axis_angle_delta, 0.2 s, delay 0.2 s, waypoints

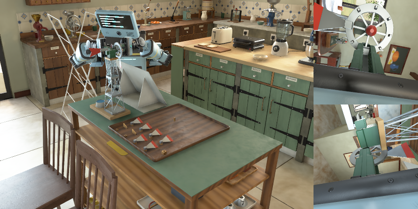R 778 -51 1277, 79 61 3, 2 2 -100, 0. L 756 -17 1276, 80 -61 1, -2 -1 100, 12. Base. Camera 2574 127 1692, -92 5 -40, 5 100 -1

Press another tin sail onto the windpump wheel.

right position: 0.0 0.0 0.0; rotation: 0.71 -0.03 0.70 0.7
left position: 0.0 -0.2 0.0; rotation: -0.33 0.64 0.69 0.3; gripper: 0.0
base: 0.0 0.0 0.0
